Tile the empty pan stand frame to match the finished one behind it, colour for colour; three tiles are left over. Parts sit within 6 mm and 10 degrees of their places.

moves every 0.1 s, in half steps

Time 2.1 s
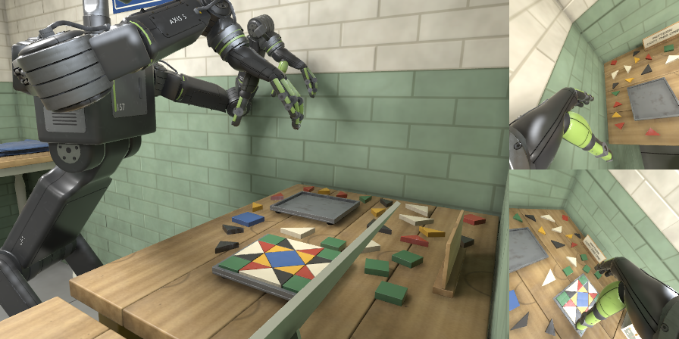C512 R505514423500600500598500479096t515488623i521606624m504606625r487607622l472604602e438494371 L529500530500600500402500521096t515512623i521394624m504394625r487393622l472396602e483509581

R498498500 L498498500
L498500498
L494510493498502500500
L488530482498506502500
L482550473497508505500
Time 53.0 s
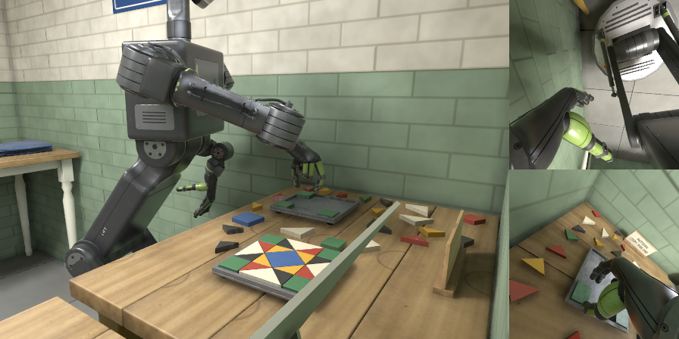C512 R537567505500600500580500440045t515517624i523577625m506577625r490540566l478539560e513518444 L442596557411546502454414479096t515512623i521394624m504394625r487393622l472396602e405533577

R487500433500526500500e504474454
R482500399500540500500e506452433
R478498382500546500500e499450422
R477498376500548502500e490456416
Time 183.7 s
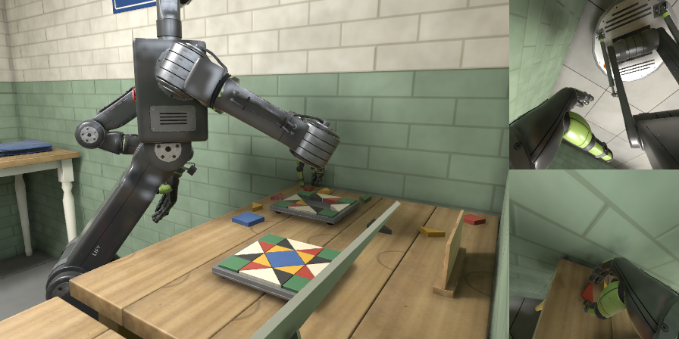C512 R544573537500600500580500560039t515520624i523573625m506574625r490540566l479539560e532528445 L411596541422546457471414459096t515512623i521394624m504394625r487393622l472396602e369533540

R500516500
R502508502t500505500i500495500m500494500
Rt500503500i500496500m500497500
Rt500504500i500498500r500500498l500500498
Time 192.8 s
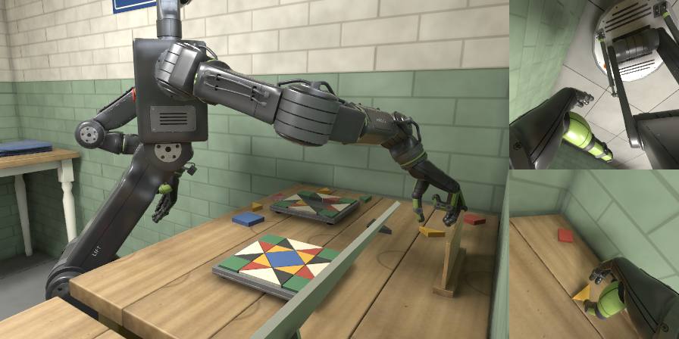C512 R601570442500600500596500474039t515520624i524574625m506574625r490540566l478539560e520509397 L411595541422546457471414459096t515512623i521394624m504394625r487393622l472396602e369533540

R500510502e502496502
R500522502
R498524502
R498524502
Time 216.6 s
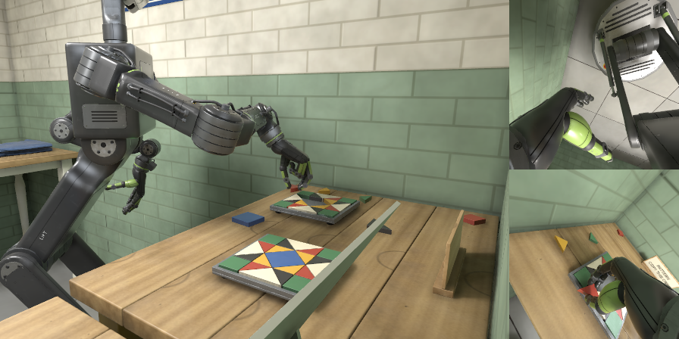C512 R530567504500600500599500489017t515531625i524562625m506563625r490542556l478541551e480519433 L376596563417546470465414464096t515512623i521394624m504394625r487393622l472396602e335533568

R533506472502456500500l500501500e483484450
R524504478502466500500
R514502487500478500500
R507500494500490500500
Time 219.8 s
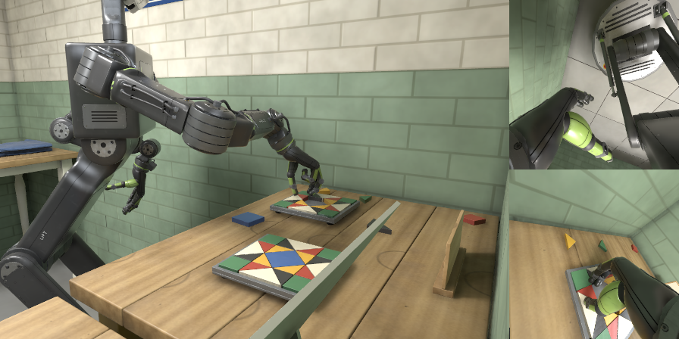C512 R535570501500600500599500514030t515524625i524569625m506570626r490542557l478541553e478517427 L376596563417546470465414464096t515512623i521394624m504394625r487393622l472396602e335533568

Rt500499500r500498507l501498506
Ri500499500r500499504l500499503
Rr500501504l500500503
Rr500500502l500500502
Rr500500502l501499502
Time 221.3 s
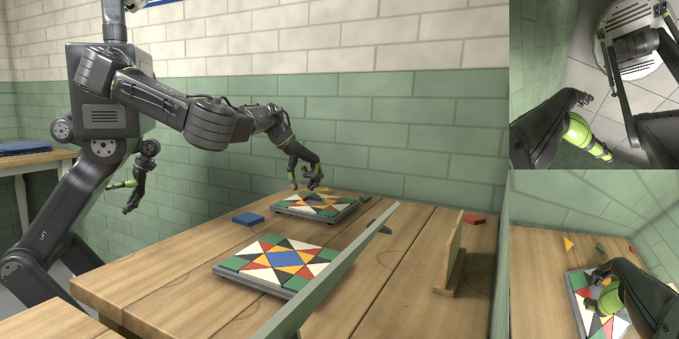C512 R535566501500600500599500514030t515524625i524569625m506570625r490540566l479539559e478516426 L376596563417546470465414464096t515512623i521394624m504394625r487393622l472396602e335533568

hold
Rt500499500i500502501m500499499
R500498502t500492501i499511502m500491494
Rt500479502i497524502m499478478
Rt500469499i493531498m500478463
Rt500472497i493525496m501485459
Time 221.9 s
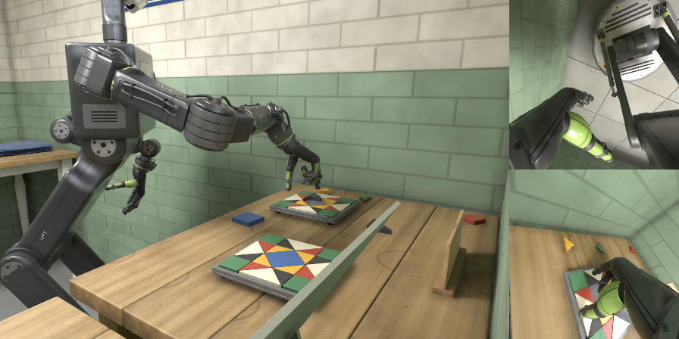C512 R535566501500600500599500514057t515500626i519597626m506546595r490540566l479539559e478516426 L376596563417546470465414464096t515512623i521394624m504394625r487393622l472396602e335533568

Rm501496473
hold
Rm500500495
Ri499500500m500499498
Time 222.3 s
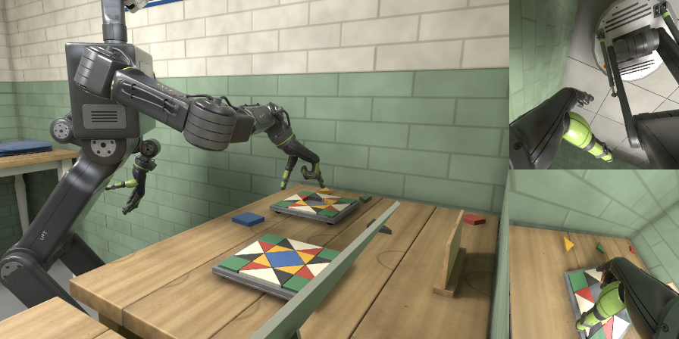C512 R535566501500600500599500514072t515488623i516606624m506544575r490540566l479539559e478516427 L376596563417546470465414464096t515512623i521394624m504394625r487393622l472396602e335533568

R504500507t500511501i499489501
R511500520500502500500
R522500544500506500500t500512501i500492501
R539500573500510500500t500505500i500495500e534500583
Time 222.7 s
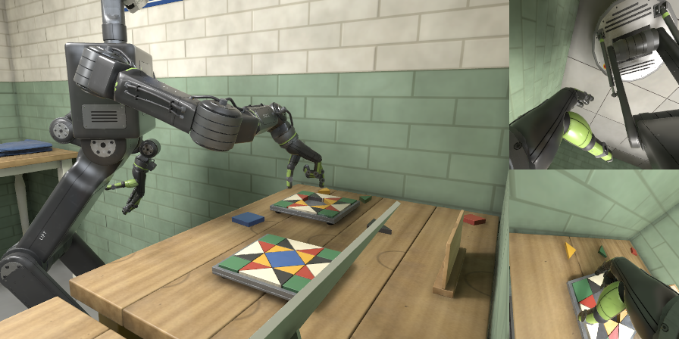C512 R538566508500600500599500511054t515500624i515595625m506543575r490540566l479539559e481517432 L376596563417546470465414464096t515512623i521394624m504394625r487393622l472396602e335533568

R547502594500514500500e536500609
R551504602500514500500t500505501i500492501m500500498r500500499l500501499e530496620
R547506592500512498500t500503500i500498500m500500499r500501500l501500500
R537506574500510498500t500501500i500501500m501500500r500500501
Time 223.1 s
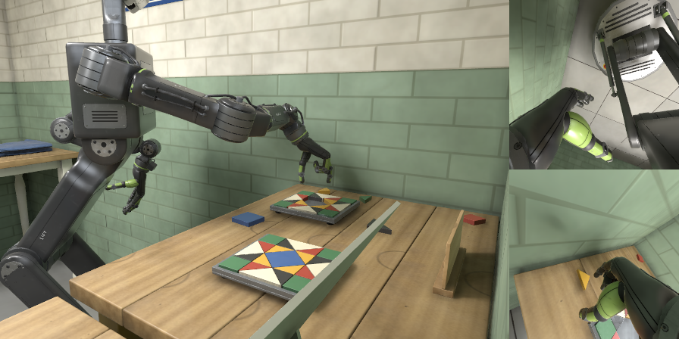C512 R549568528499600500600501502046t515505625i515588626m506543573r490540566l479539559e487516457 L376596563417546470465414464096t515512623i521394624m504394625r487393622l472396602e335533568

R523504550500508498500m500500501r500500501l500500501
R514500526
R506500509
Rt500499500
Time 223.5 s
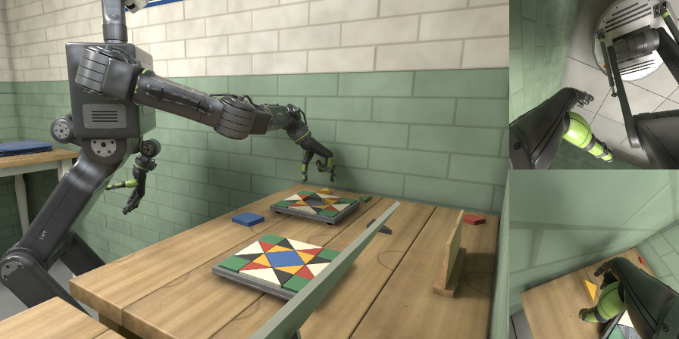C512 R551568534500600500600500499049t515504625i515591625m506543574r490540566l478539560e487515467 L376596563417546470465414464096t515512623i521394624m504394625r487393622l472396602e335533568

hold
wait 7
R499498496
hold
hold
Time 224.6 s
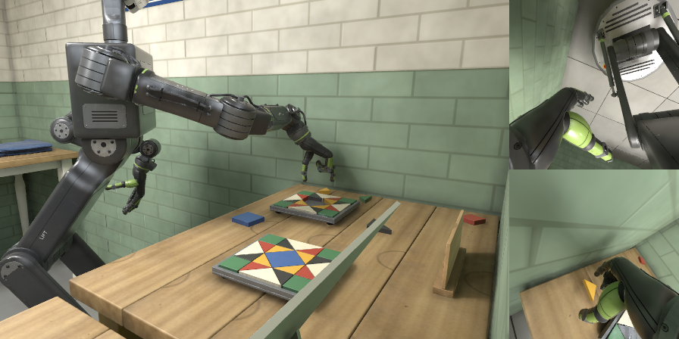C512 R551568534500600500600500499049t515503625i515591625m506543574r490540566l478539560e487515467 L376596563417546470465414464096t515512623i521394624m504394625r487393622l472396602e335533568

hold
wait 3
R501512504
R499526506
R499528504
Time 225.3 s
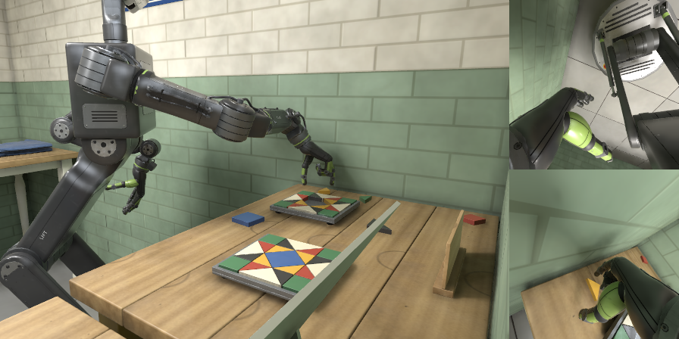C512 R551572535500600500600500499049t515503625i515591625m506543574r490540566l478539560e487517468 L376596563417546470465414464096t515512623i521394624m504394625r487393622l472396602e335533568

R500524502502502500500
R498518500
R496512499500500500500
R494504499
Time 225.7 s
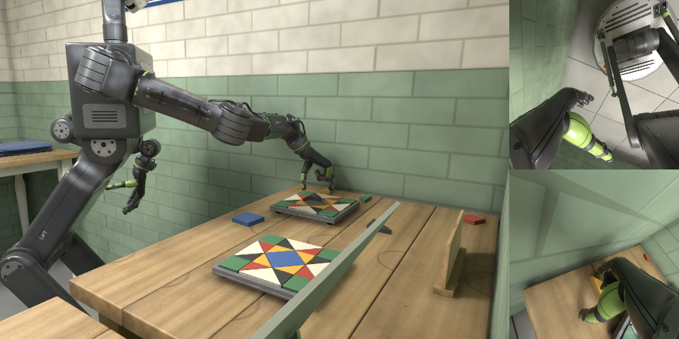C512 R551576535500600500600500499049t515503625i515591625m506543574r490540566l478539560e486519469 L376596563417546470465414464096t515512623i521394624m504394625r487393622l472396602e335533568

R488500503
R482498504
R479498505
R476500503
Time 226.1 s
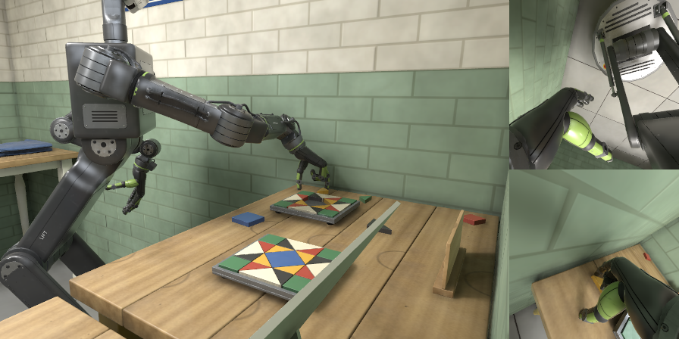C512 R547576536500600500600500499049t515503625i515591625m506543574r490540566l478539560e486520468 L376596563417546470465414464096t515512623i521394624m504394625r487393622l472396602e335533568

R477500505
R477498505
R479498505
R486500501e501496496
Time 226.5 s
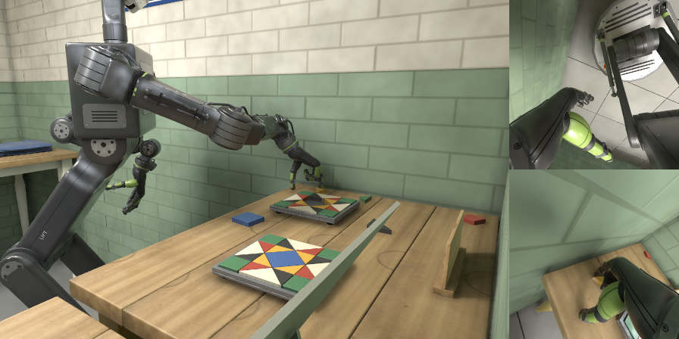C512 R542576537500600500600500499049t515503625i515591625m506543574r490540566l478539560e485521467 L376596563417546470465414464096t515512623i521394624m504394625r487393622l472396602e335533568

R496498499
R504494499
R506494499
hold
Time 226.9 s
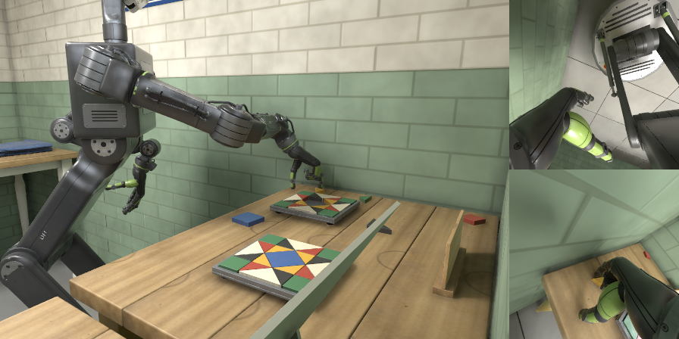C512 R543575537500600500600500499049t515503625i515591625m506543574r490540566l478539560e485520467 L376596563417546470465414464096t515512623i521394624m504394625r487393622l472396602e335533568

hold
hold
R500490498
R500482498
R500470498
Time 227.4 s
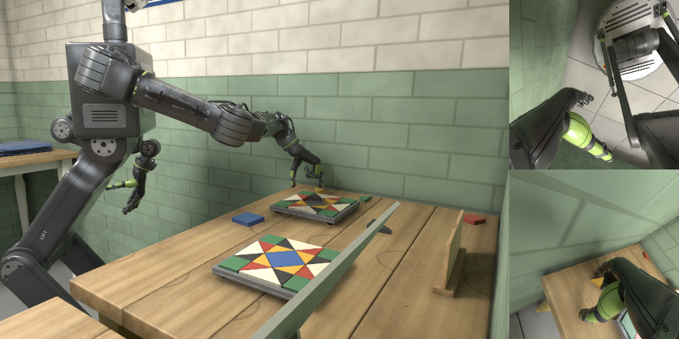C512 R543574537500600500600500499049t515503625i515591625m506543574r490540566l478539560e486519466 L376596563417546470465414464096t515512623i521394624m504394625r487393622l472396602e335533568

R500464500
R500466500
R500474500
R500484498
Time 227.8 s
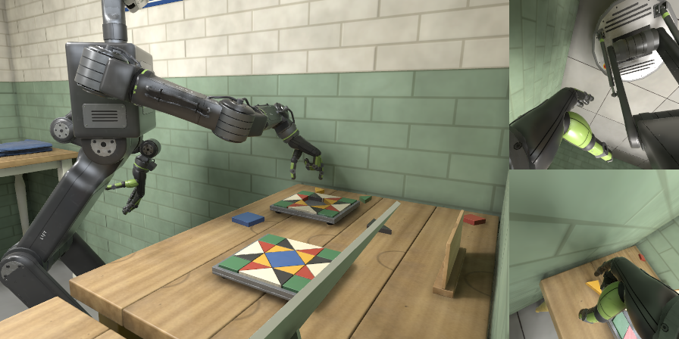C512 R543567537500600500600500498049t515503625i515591625m506543574r490540566l478539560e487517466 L376596563417546470465414464096t515512623i521394624m504394625r487393622l472396602e335533568

hold
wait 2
Rm500500501
Rt500496500i502504500m500501511
Rt500491500i505510500m499513534
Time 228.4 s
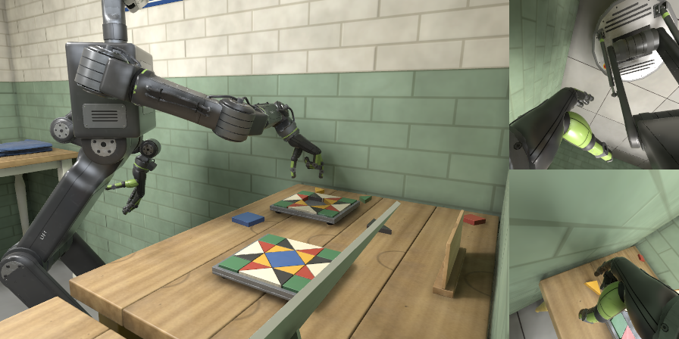C512 R543566537500600500600500499050t515502625i515592626m506543577r490540566l478539560e487516466 L376596563417546470465414464096t515512623i521394624m504394625r487393622l472396602e335533568

Rt500488499i507511499m499544547
Rt500491499i506507500m501557538
Rt500493498i504504499m502550516
Rm501522502
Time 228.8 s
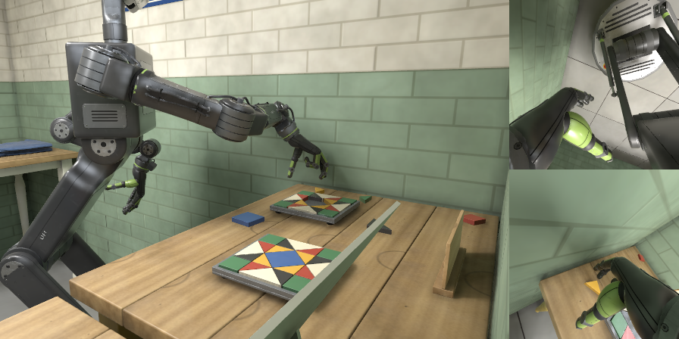C512 R543566537500600500600500499095t515490624i523603625m506597626r490540566l478539560e487516466 L376596563417546470465414464096t515512623i521394624m504394625r487393622l472396602e335533568

Ri501503499m500509499
Rt500499500i500502500
Ri500501500
hold
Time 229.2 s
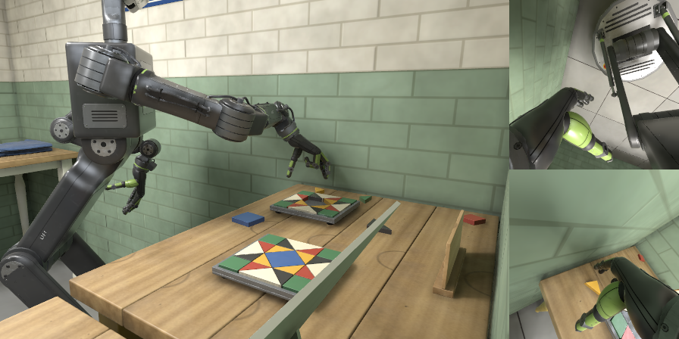C512 R543566537500600500600500499096t515487623i524606624m506606625r490540566l478539560e487516466 L376596563417546470465414464096t515512623i521394624m504394625r487393622l472396602e335533568

R502500498t500511502i500495501m500494500
R512506491t500512502i500488501m500488500
R525510484t500513501i500487501m500488500
R540510477t500511500i500489500m500488500
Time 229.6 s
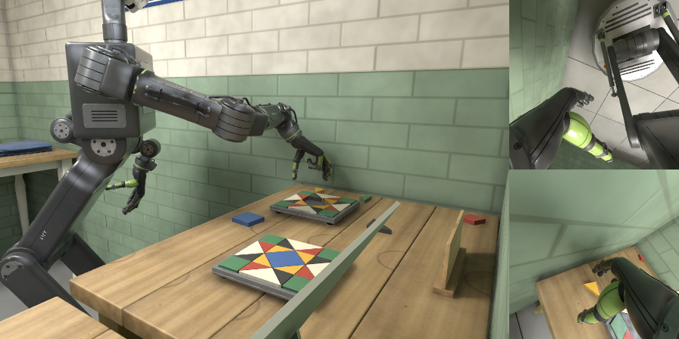C512 R545567535500600500600500499081t515499625i523594626m506595625r490540566l478539560e487517466 L376596563417546470465414464096t515512623i521394624m504394625r487393622l472396602e335533568

R545510472t500509500i500489500m500488500
R534506478t500510500i500490500m500488500
R518502488t500511500i500489500m500488500
Rt500510500i500489500m500488500
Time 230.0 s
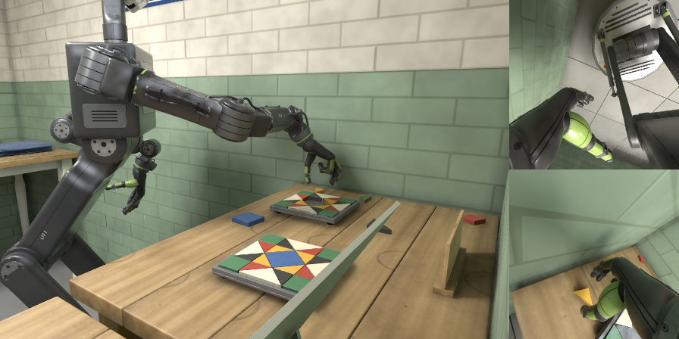C512 R553569531500600500600500499055t515512625i523581626m506581625r490540566l478539560e487516465 L376596563417546470465414464096t515512623i521394624m504394625r487393622l472396602e335533568

Rt500509500i500489500m500493500
R500498500t500508500i500494500m500495500
Rt500503500i500497500m500497500
Ri500498500m500499500
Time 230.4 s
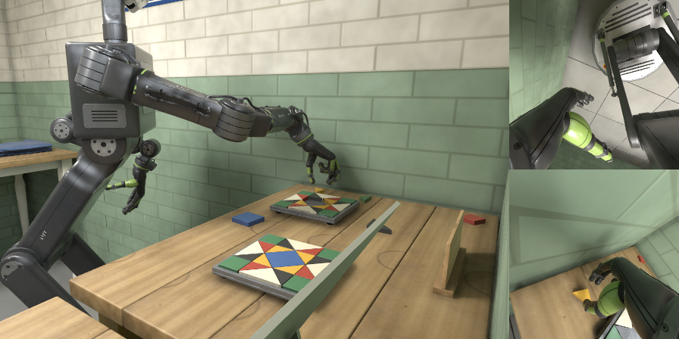C512 R553569531500600500600500499036t515521625i523571626m506572625r490540566l478539560e487516465 L376596563417546470465414464096t515512623i521394624m504394625r487393622l472396602e335533568

Rt500505499i500496499m500496499r500500499l501500499
Rt500502500i500499500m500499500
Rt500501500i500501500
Rt500499500
Rr500500501l500500501
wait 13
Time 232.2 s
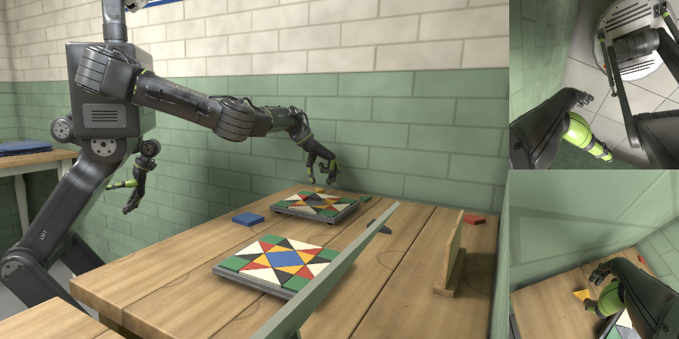C512 R553569531500600500600500499033t515523624i523571626m506571625r490540566l479539560e487516465 L376596563417546470465414464096t515512623i521394624m504394625r487393622l472396602e335533568

R496510499500510500500
R492522500500518500500
R494526499500512500500
R498524498e499506504
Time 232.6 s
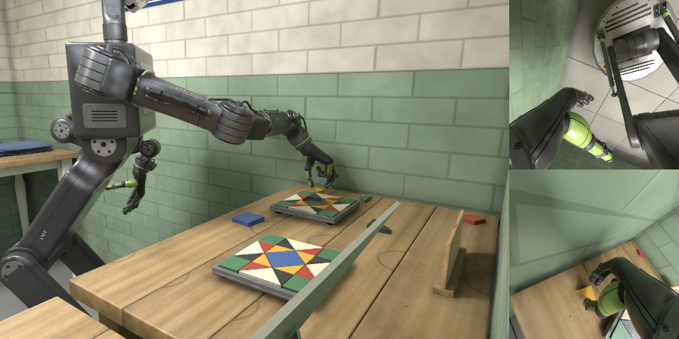C512 R552573531500600500600500491033t515523624i523571626m506571625r490540566l479539560e486518468 L376596563417546470465414464096t515512623i521394624m504394625r487393622l472396602e335533568

R500516498
R500506500t500505500i500494500m500495500
R500502500
Rt500505500i500494500m500495500
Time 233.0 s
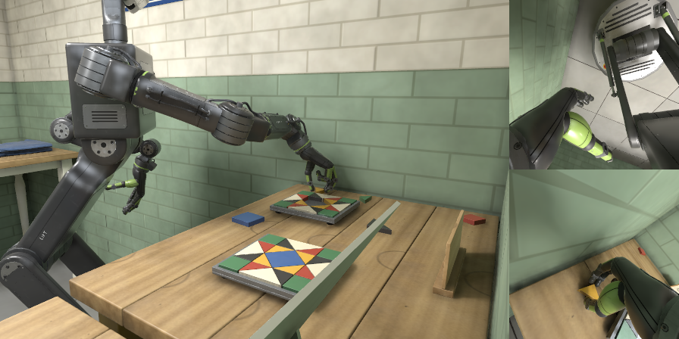C512 R552576531500600500600500490026t515526624i523566626m506567625r490540566l479539560e486519468 L376596563417546470465414464096t515512623i521394624m504394625r487393622l472396602e335533568

Rt500505500i500494500m500495500
Rt500504500i500494500m500495500
Rt500499500i500494500m500499500
Rt500503499i500498499m500498499r500500499
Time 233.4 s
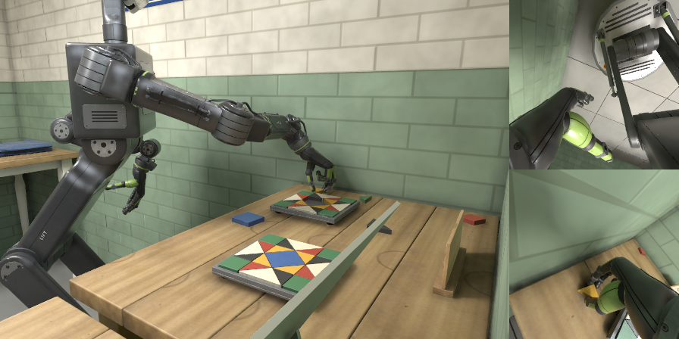C512 R552576531500600500600500490020t515528625i524561626m506564626r490540566l479539560e486519468 L376596563417546470465414464096t515512623i521394624m504394625r487393622l472396602e335533568

Rt501508497i500498498m500497498r500500498l500500498
R500498498t501511497r500500497
R500490498i499497499m500497499r500500497l501500497
R500482498t500507499i499496499m500496499r500500497
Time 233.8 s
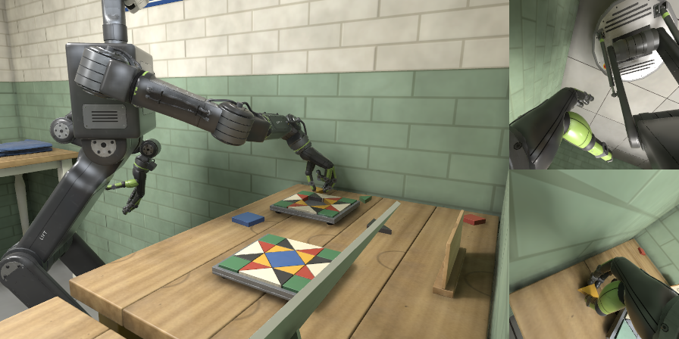C512 R552575531500600500600500490018t516530624i524562625m506564625r490540564l479539558e486519468 L376596563417546470465414464096t515512623i521394624m504394625r487393622l472396602e335533568

R500472498i499495499r500500497l501501497
R497468497500496500500r500500497
R496466493500492500500t501508498r500500497l500500498
R495468489500484500500r500500497l500500498
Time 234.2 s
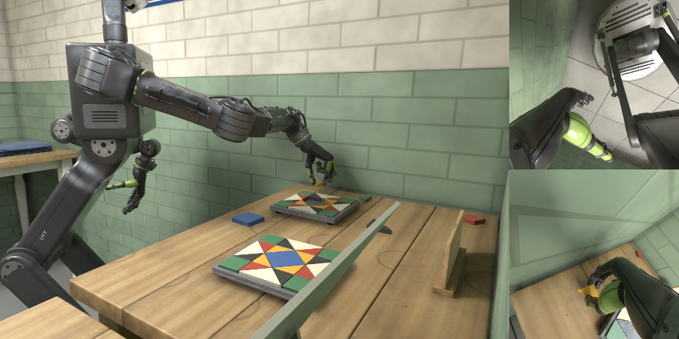C512 R551569530500600500600500493018t515529624i524561625m506563625r490540560l479540555e487516465 L376596563417546470465414464096t515512623i521394624m504394625r487393622l472396602e335533568

R493478477500468500500
R488492466500452500500m500496498r500501498l500501498
R487500458500442502500t500509498r500501498l500501498e492494418
R487500458500440502500m500495498e491486422
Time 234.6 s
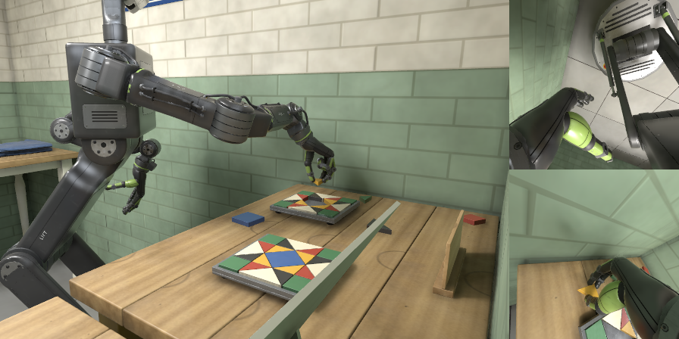C512 R550567525500600500598500521018t515530624i524561625m506563625r490540558l479540553e487515450 L376596563417546470465414464096t515512623i521394624m504394625r487393622l472396602e335533568

R487498460500440500500t501511497i499495498r500501499l500501499
R485498460500440500500l500501499
R485498458500440502500r499501499
R487498458500438502500r499501499
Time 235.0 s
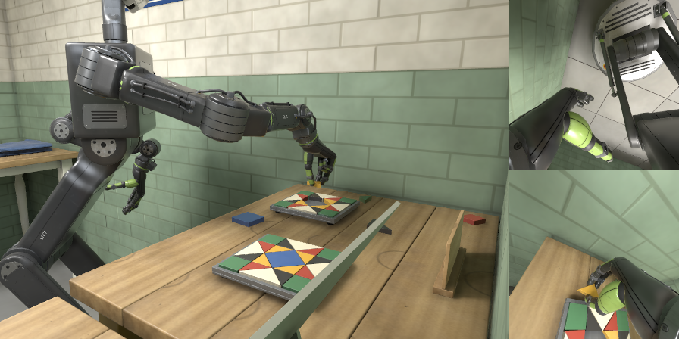C512 R546566515500600499575501567017t515530624i524561625m506563625r490542556l478542551e484513437 L376596563417546470465414464096t515512623i521394624m504394625r487393622l472396602e335533568

R487498460502438500500
R487500460502440500500
R487500460500440500500
R487500460498438500500
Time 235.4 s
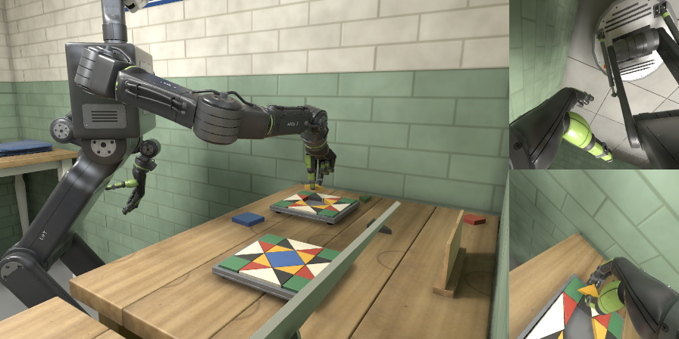C512 R543566505500600500537500593017t515530624i524561625m506563625r490542556l478542551e481513432 L376596563417546470465414464096t515512623i521394624m504394625r487393622l472396602e335533568

R486502462500438500500
R486506464500440500500
R489506468500450500500
R493504475500462500500
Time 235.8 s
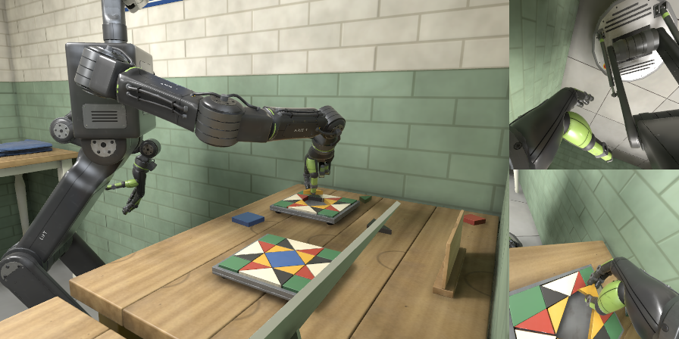C512 R540568497500600501494499600017t515530624i524561625m506563625r490542556l478542551e482514434 L376596563417546470465414464096t515512623i521394624m504394625r487393622l472396602e335533568

R495502487498476500500
R499500494498488500500
R498500498
hold
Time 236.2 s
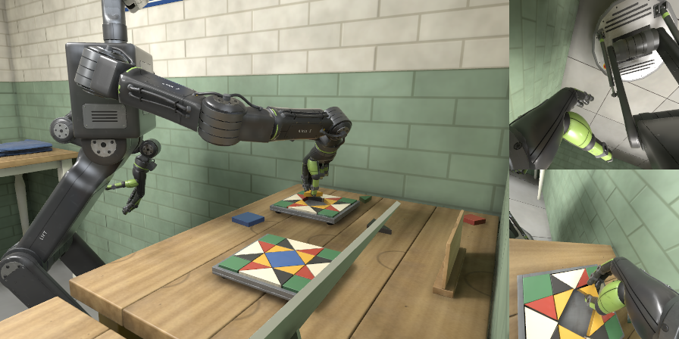C512 R540568495500600500482500598017t515530624i524561625m506563625r490542556l478542551e483514436 L376596563417546470465414464096t515512623i521394624m504394625r487393622l472396602e335533568

hold
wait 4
R500498502
hold
hold
